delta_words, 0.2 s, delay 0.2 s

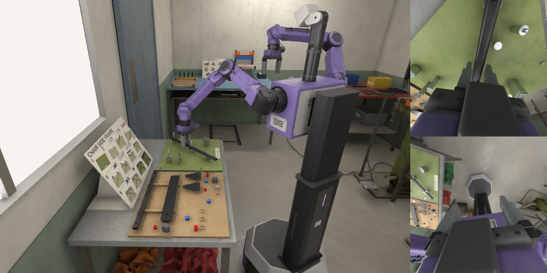R 388 238 1455, 0 100 0, 88 0 47, 94. L -113 646 1321, 0 100 0, 71 0 71, 31. Base. Camera 702, 0 41 91, 100 -1 0

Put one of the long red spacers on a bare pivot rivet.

R right 0 L right 14 up 60 near 32 ccw 13 close 2 B500500500
